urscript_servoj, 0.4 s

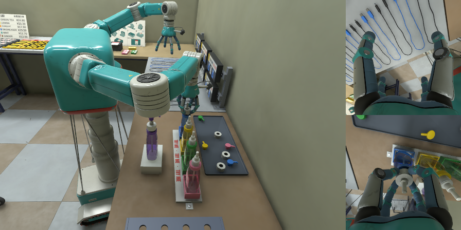R joints 70 81 -59 116 97 -90 -167, 406 -341 167, 0 0 -100, -78 -63 0, 29, tips 0 -20 124, 22 0 124, 0 23 124, -21 0 124. L joints 105 49 -74 91 -70 97 -25, 463 139 293, 0 0 -100, 0 -100 0, 126, tips 0 73 123, 73 0 123, 0 -73 123, -73 0 123. Torso joints 413. Base. Camera 118 -954 602, 28 77 -57, 95 -31 5
servoj([1.2154, 1.4150, -1.0371, 2.0327, 1.6908, -1.5750, -2.9209]) # right
rq_move(196) # right
set_thumb([0.000, -0.020, 0.124]) # right
set_index([0.022, 0.000, 0.124]) # right
set_middle([0.000, 0.023, 0.124]) # right
set_ring([-0.021, 0.000, 0.124]) # right
servoj([1.8379, 0.8577, -1.2988, 1.5842, -1.2157, 1.6885, -0.4293]) # left
rq_move(0) # left
set_thumb([0.000, 0.073, 0.123]) # left
set_index([0.073, 0.000, 0.123]) # left
set_middle([0.000, -0.073, 0.123]) # left
set_ring([-0.073, 0.000, 0.123]) # left
set_torso([0.413])
set_base([0.000, 0.000, 0.0000])

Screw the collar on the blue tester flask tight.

servoj([1.2092, 1.4211, -1.0363, 2.0372, 1.6868, -1.5631, -2.6187]) # right
rq_move(230) # right
set_thumb([0.000, -0.005, 0.116]) # right
set_index([0.001, 0.000, 0.114]) # right
set_middle([0.000, 0.003, 0.114]) # right
set_ring([0.000, 0.000, 0.113]) # right
set_base([0.000, 0.000, -0.0004])
